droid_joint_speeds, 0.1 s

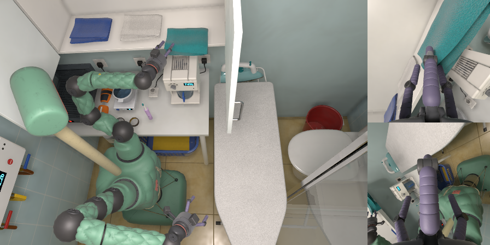R joints 14 2 -10 122 27 56 -31, 443 -212 1128, 30 60 -74, 10 -79 -60, 102. L joints -7 -57 46 99 -99 76 54, 306 502 1365, 34 92 -17, 78 -38 -49, 46. Torso joints 171. Camera 543 -349 2297, -13 43 -89, 99 5 -12

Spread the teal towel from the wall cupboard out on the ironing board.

[0.00, 0.00, 0.00, 0.00, 0.00, 0.00, 0.00, 0.00, -0.07, -0.01, 0.01, 0.02, 0.00, 0.07, 0.01, 0.54, 0.000]
